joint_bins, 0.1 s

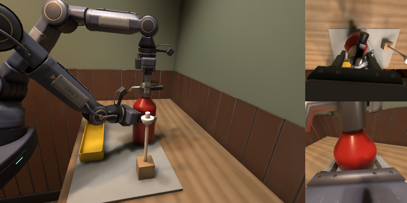R joints -49 68 -18 86 -1 -35 2, 591 242 127, 74 62 -26, 64 -77 0, 93. L joints -10 40 -9 55 -14 87 12, 586 237 242, 0 0 -100, 15 -99 0, 63. Torso joints 553. Base. Camera 597 -402 412, 3 94 -33, 100 -1 6

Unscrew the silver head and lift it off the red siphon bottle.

128 128 128 128 128 128 128 190 126 128 127 118 126 139 127 146 128 128 128 128
